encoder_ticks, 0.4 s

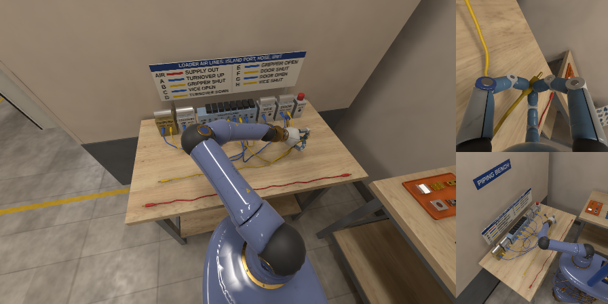R joints -33 71 -68 113 -4 9 151, 486 -343 93, 9 -89 -46, -86 -30 41, 9, tips 0 -14 132, 9 5 129, -11 8 133. Torso joints 542. Base. Head -12 52. Camera 15 136 710, 60 -13 -79, -21 -98 0
1668,2861,1270,3337,2004,2154,3767,9,0,-14,132,9,5,129,-11,8,133,542,0,0,2048,1912,2639

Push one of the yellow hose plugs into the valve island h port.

1647,2869,1251,3451,2007,1760,3725,1,0,-2,123,3,2,127,2,-5,119,542,0,0,2048,1912,2639
